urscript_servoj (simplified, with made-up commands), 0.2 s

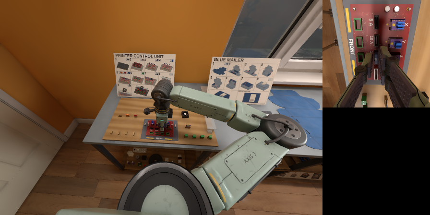R joints 64 92 -83 137 -83 93 -18, 553 22 56, 0 0 -100, 100 1 0, 12. Torso joints 590. Base. Head 4 48. Camera 235 5 567, 67 5 -74, 7 -100 0
servoj([1.1252, 1.6121, -1.4458, 2.3854, -1.4506, 1.6280, -0.3152])
rq_move(230)
set_torso([0.590])
set_base([0.000, 0.000, 0.0000])
set_head([0.0693, 0.8392])

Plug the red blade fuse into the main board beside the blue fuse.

servoj([1.0922, 1.6373, -1.4023, 2.3615, -1.4031, 1.6433, -0.3004])
rq_move(223)
set_base([0.000, 0.000, -0.0004])
